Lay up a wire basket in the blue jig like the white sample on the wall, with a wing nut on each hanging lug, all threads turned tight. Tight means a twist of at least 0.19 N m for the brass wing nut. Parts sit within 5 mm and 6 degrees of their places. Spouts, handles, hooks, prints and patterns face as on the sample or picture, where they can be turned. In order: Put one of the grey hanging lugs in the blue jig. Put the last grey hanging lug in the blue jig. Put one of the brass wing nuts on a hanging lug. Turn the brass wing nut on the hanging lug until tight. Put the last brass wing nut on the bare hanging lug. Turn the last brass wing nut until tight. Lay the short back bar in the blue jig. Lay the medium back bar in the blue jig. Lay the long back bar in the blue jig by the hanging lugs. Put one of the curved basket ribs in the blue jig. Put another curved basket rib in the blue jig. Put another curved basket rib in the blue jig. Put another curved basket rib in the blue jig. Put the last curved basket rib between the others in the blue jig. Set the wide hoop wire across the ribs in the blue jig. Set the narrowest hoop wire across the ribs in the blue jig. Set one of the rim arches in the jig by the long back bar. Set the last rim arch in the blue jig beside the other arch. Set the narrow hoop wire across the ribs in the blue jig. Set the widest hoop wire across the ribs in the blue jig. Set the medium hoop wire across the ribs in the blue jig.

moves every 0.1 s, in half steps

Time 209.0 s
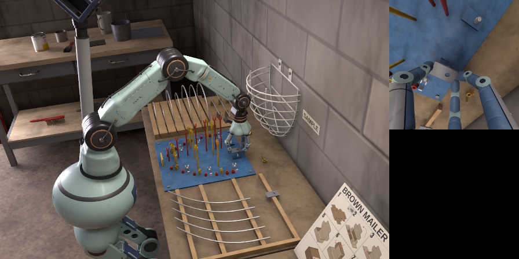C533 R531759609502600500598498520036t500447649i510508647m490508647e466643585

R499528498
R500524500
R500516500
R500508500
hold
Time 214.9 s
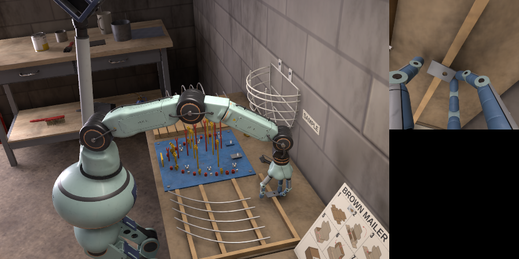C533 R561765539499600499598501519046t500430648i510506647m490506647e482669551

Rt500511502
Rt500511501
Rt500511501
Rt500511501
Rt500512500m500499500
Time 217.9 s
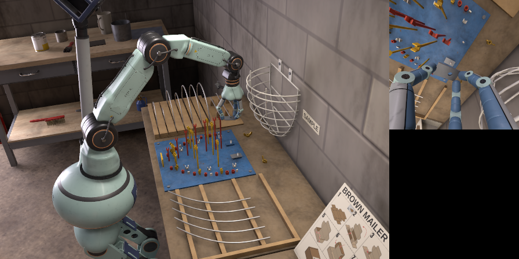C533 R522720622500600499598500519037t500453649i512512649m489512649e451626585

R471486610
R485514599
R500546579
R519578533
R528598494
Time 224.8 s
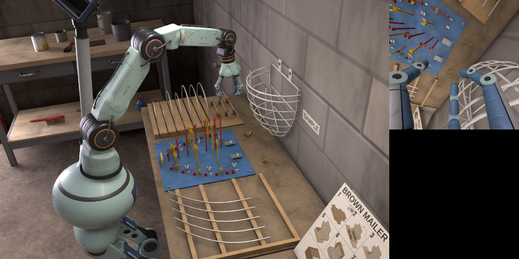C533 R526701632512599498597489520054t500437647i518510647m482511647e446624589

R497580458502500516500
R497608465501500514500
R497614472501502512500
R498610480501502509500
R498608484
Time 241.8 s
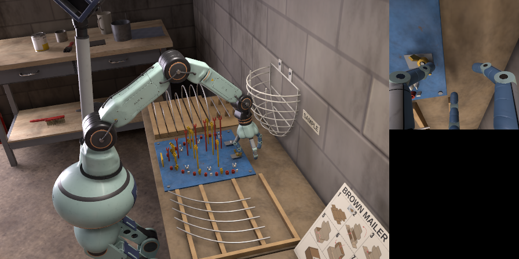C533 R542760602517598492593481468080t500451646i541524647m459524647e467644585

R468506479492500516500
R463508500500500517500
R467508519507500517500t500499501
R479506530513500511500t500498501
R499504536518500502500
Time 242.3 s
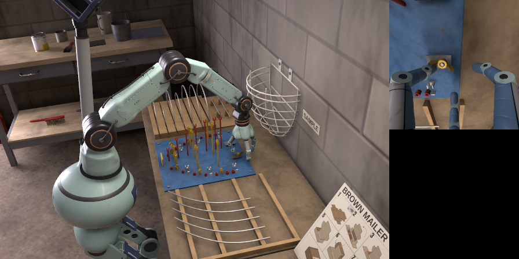C533 R534761603504600494595494468078t500454647i541524647m459524647e467645585

R511500532516500495500t500498500
R518498522510500490500t500498500
R521496512506502488500
R520496508503502490500
R518496504503502493500t500503500
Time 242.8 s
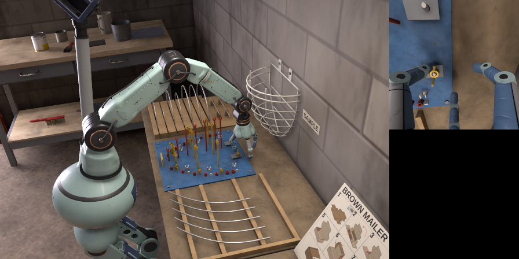C533 R537761608510599502594491468082t500448647i541524647m459524647e467645585

R511498502t500504500
Rt500506500
Rt500507500
Rt500508500
R506500501499500498500t500509499
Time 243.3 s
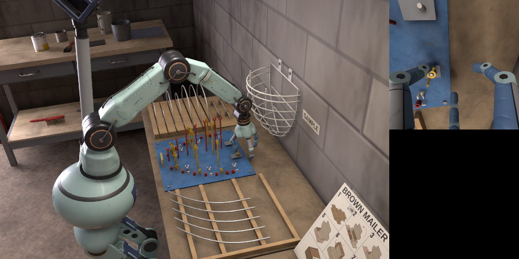C533 R538761609512599503594490468082t500448647i541524647m459524647e467645584

R509498499499500496500t500509499
R512498499499502496500t500510499
R509498499
Rt500511499
Rt500512499
hold
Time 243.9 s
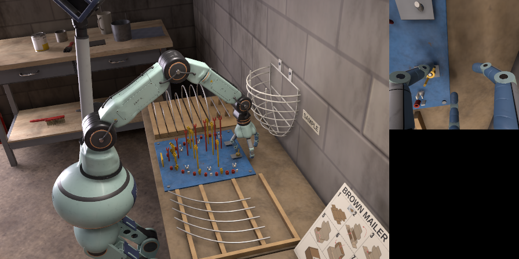C533 R539761609513599502594488467082t500448647i541524647m459524647e467645585

R502494499500500500500t500502500i490494500m510494500
R493486500499500506500t500501500
R487464499500500507500t500499500i490494500m510494500
R490432497501500504500t500499500i489494500m511494500
R493414490i489494500m511494500
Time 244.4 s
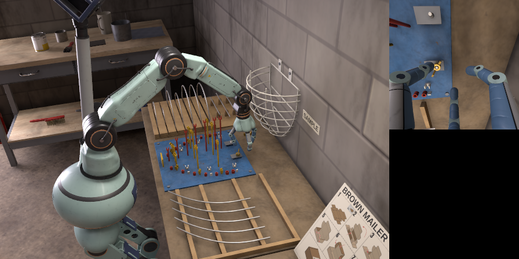C533 R537750608510599503594492468061t500448647i528516647m472516647e464640584

R492408486i489494500m511493500
R491418487t500501500i492495500m508495500
R494434492t500507499i495497497m505497497
R499444496t500505500i496497500m504497500
R500448497t500512500i497498500m503498500
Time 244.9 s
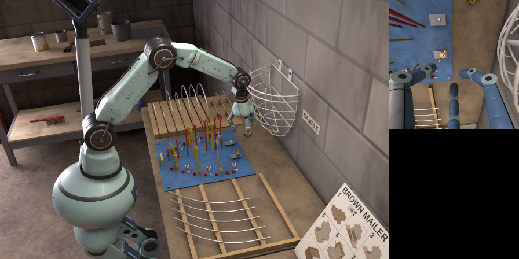C533 R535731606510600503594492468042t500454646i517510646m482510646e456630580

R500450500t500512500
R496452501500498500500t500512500
R488458504499490498500t500512500
R476466505498482497500t500512500
R463468507496470495500t500512500
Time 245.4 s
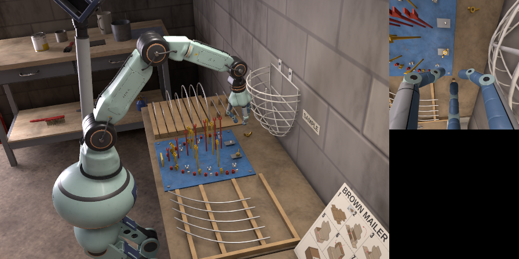C533 R531719606511599503597490477026t500474647i516509646m484509646e450624579

R451464511494454492500t500505499i497499499m503499499
R442460515492440489500t500506497i489494495m511494495
R435456520489428488500t500504500i500500501m500500501
R439460525485420486500t500505499i496498498m504498498
R444462528484414485500t500510496i491494494m509494494
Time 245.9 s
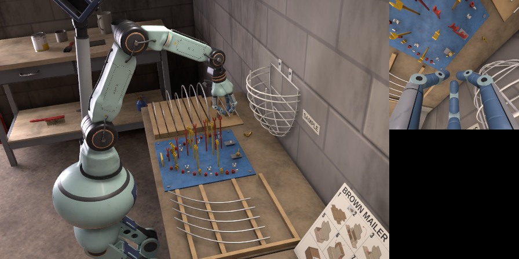C533 R516709612522598503588479542012t500482645i510506644m489506645e433612576

R451466531481412484500t500501501i504502501m496502501
R459468535475408483500
R468474538473406483500
R476480542470404482500t500498501
R487488544467406482500
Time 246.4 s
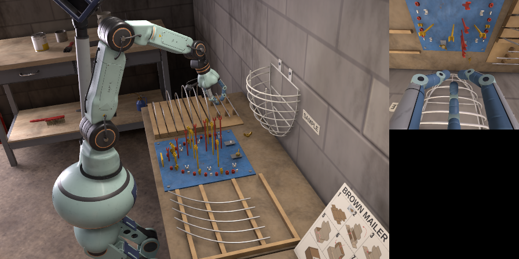C533 R507701622535594503519489598019t500482646i515508646m485508646e421607574

R498496546464404481500
R510506547462406481500
R519514550462410481500
R528524549462414481500
R536534546460420482500
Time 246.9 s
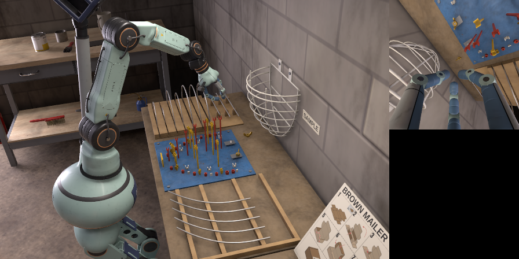C533 R512705635547588505440528575019t500482647i515509646m485509646e424609579

R541548547460426482500
R544558544464434484500
R548570542465440486500
R549582536468448486500
R545594532473456487500
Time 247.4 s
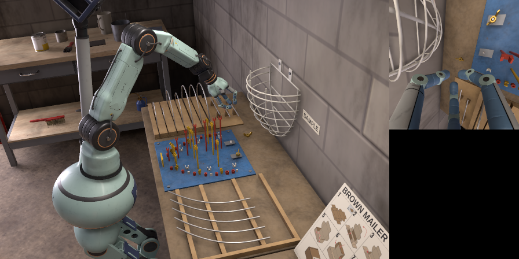C533 R525723646555583505417553518019t500482647i515509646m485509646e437620593

R542600527479464491500
R535606521483474493500
R528612514488480494500
R520608510492486496500
R512600503495494496500
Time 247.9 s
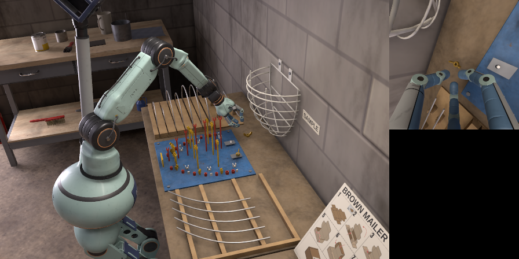C533 R532752651558581506419558493019t500482647i515509646m485509646e451637605

R506580501499498498500
R502560499
R502538499
hold
hold
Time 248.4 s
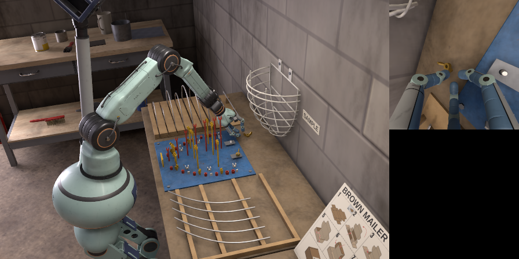C533 R533763651558581506419558492019t500482647i515509646m485509646e456646609

hold
hold
hold
R504504502500508493500
R511510505499514488500
R520516508499510491500
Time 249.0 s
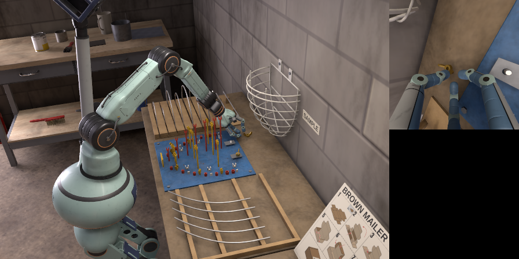C533 R535764652562578502422562497019t500482647i515509646m485509646e456649611

R529516509
R528516504
R520512503
R510506503
hold
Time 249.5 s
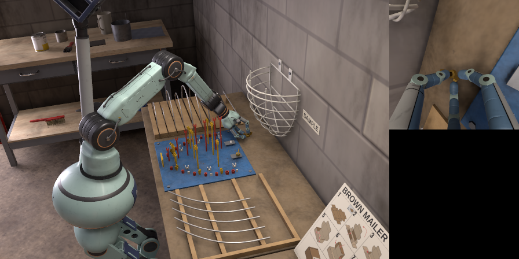C533 R540767653563578501422563497019t500482647i515509646m485509646e459654612

hold
Ri495497500m505498500
hold
Ri495497500m505497500
Ri494497499m506496499
Ri493496498m506496498
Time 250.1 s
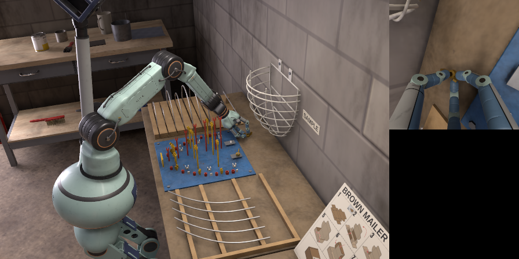C533 R540767653563578502422563497011t500482647i510505646m490506646e459654612

Rm506496498
Ri492496497m508496497
Ri491497495m509497496
Ri489497494m511498495
Ri488499494m513500494
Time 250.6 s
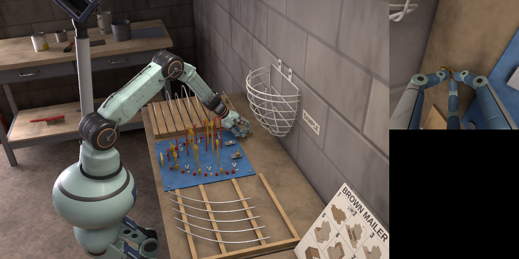C533 R540767653563578502422563497007t500482646i507502645m492502646e459654612

Ri487500494m514501494
Ri486501493
R499498498
R488488497
R474476494500502500500
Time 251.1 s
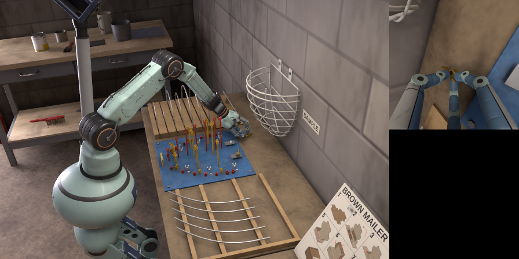C533 R539766653563578502422563497007t500482646i507504646m492504646e458653612

R467458492501506502500
R465442489502512503500
R473436487506530508500
R481440484508554514500
R483458483507576517500
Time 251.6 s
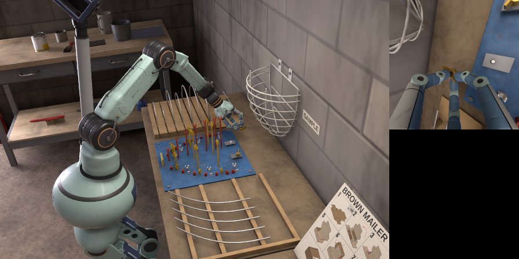C533 R531752649558581491421559519007t500482646i507504646m492504646e452642610

R479470481506590515500
R476484480503598510500
R476494478498602504500
R479506478492598499500
R482512478488592494500
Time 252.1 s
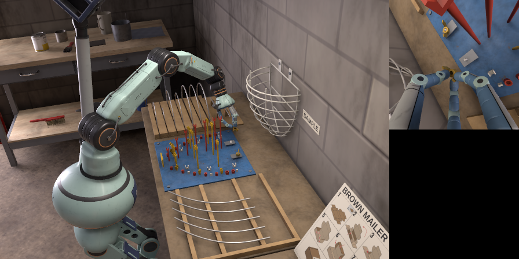C533 R524748643527584453463554576007t500482646i507504646m492504646e455655617

R484518482486576491500
R488520487486554491500
R491524491491532494500
R496522495496514498500
R500514497497504500500
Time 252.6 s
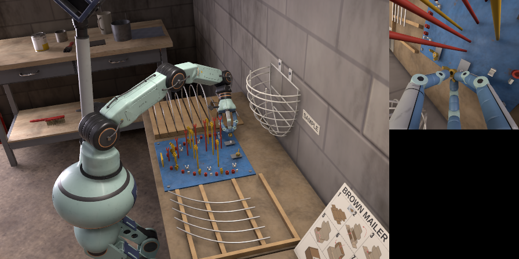C533 R521753639507578438501562579007t500482646i507504646m492504646e459672621

hold
hold
hold
hold
R498510504494490505500
R499522508489482508500
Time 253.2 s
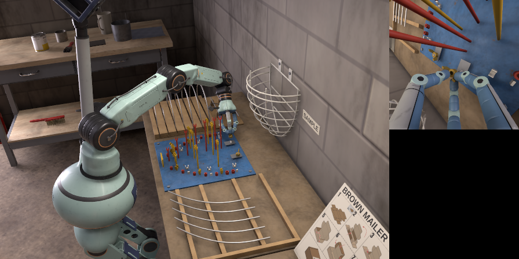C533 R521754639508577436499564577007t500482646i507504646m492504646e459675622

R500526507490484507500
R501522502495492504500
R500518500
R500516500
hold
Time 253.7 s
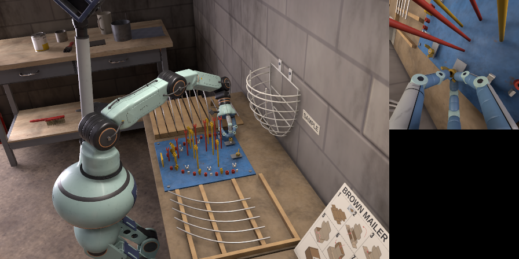C533 R521760640510574433491567573007t500482646i507504646m492504646e459681624

hold
R500500500
hold
hold
Ri493499497m507500497
Ri499500500m501500500
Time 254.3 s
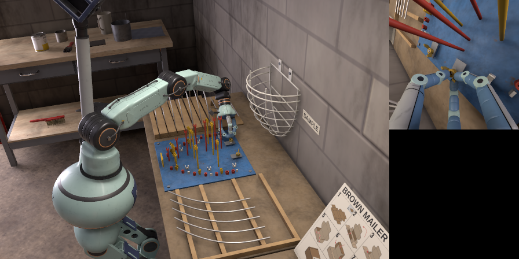C533 R521761640510574433491567573008t500482646i507504646m492504647e459681624

Rt500498500i502501500m498501500
Rt500495500i503502500m497502500
Rt500489500i512508499m487508499
Rt500479500i524514500m476514499
Rt500471500i530518500m470518500
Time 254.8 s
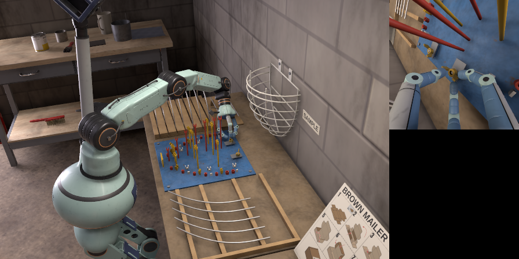C533 R521761640510574433491567573025t500474647i515509646m485508646e459681624

Rt500481500i523513501m478513500
Rt500492500
hold
hold
hold
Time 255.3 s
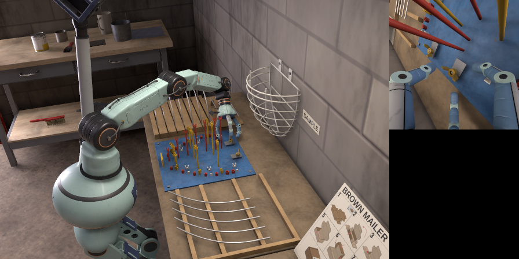C533 R521761640510574433491567573080t500452647i541524647m459524646e459681624

R500492500
R500478500
R504470502512504496500
R514470505533510491500
R519472506549518486500
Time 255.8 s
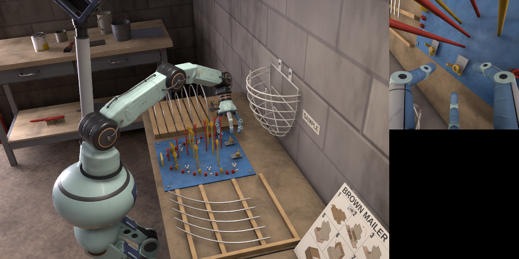C533 R523755641511583446498555584080t500452647i541524647m459524646e459671621

R522478506557522486500
R522488506556524489500
R521496509557526491500
R521506509558526495500
R523514508559524499500
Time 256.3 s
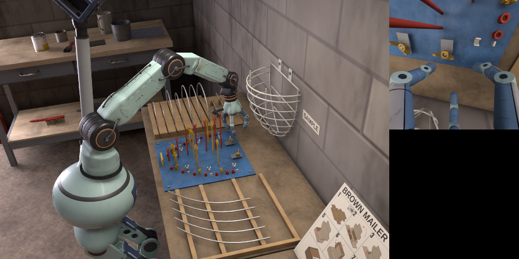C533 R529754645511599493523504597080t500452647i542524647m458524646e461650606

R520512503546518499500
R510506500522510499500
R501502502
hold
hold
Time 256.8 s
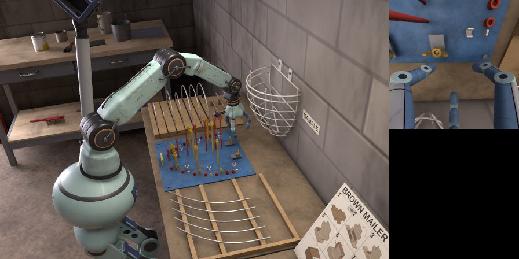C533 R530756645512599507530490595080t500452647i542524647m458524646e462647601

R500500500
hold
hold
R500508500503500500500
R503522500506502501500
R501526494
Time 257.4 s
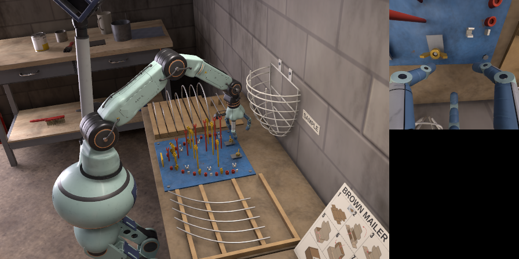C533 R531759645511599509531488594080t500452647i542524647m458524646e463648600

R496514488496502501500
R485506483490500507500
R472506481491500514500
R466504490496500518500
R463502507503500518500
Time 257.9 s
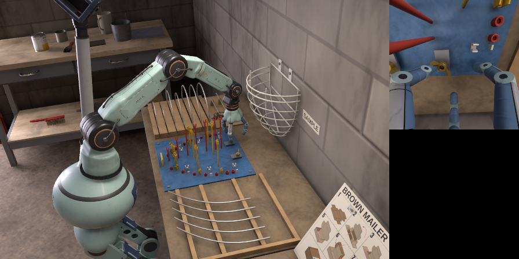C533 R524760642501600504532496595079t500452647i542524647m458524646e463649600

R472498523511502515500
R485494533516502508500
R503494535519500499500
R521494532516500491500t500501499
R531494519508502484500t500502499
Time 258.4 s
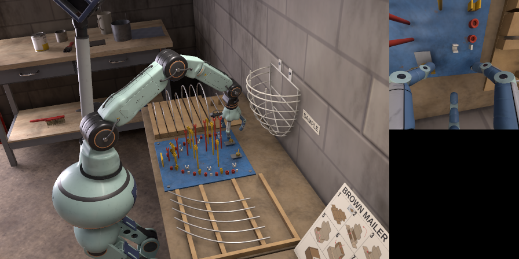C533 R523759650499599517532485593081t500450647i542524647m458524646e463649600

R537498503502500482500
R534500485493500483500t500502500
R525504470486500488500t500502500
R506508464483500497500
R486510463482500506500
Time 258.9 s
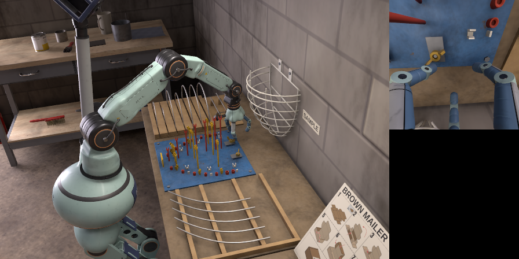C533 R530760644510599507531490595078t500455646i542524647m458524646e463649600

R472508476487500512500t500498500
R464504491496502518500t500498501
R464500509505502516500t500497501
R472498523512500513500
R486494535517500507500
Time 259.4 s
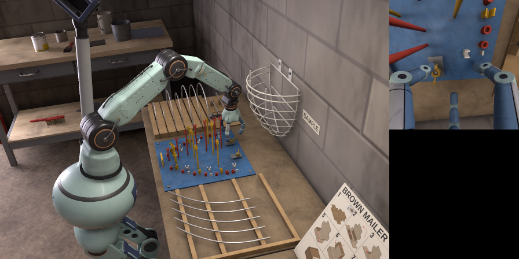C533 R522761644498600508532493594081t500451647i542524647m458524646e463649600

R504494536519502499500
R522494531515502489500
R533494518508500484500
R534498500500500483500t500502499
R534502483491500484500t500503499
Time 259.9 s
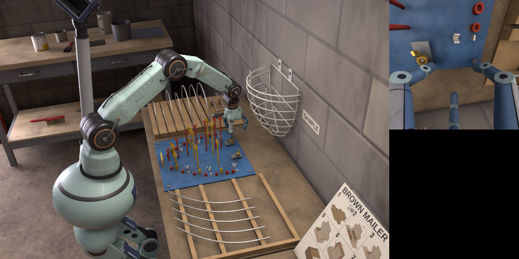C533 R527759650507598517532482593081t500451647i542524647m458524646e463649601

R522504469486500491500
R505508462483500497500
R487508465484500505500
R471506477488500514500t500498501
R463504493496500518500
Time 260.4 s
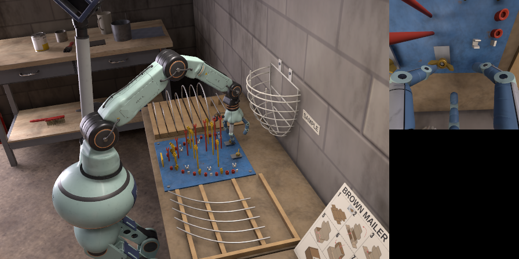C533 R527761642506600504531494595079t500454646i542524647m458524646e463649600

R464502511505500516500t500498501
R473498524512502513500t500498500
R487494537517502507500
R506494535516500498500
R522494531515500489500
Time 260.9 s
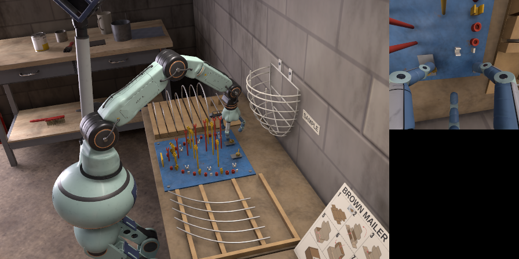C533 R522760648498599514532487594082t500449647i542524647m458524646e463649601

R533496515508502484500t500503500
R538498497500502483500
R532502482491500484500t500503500
R519506469485500489500t500502500
R503508463483500497500
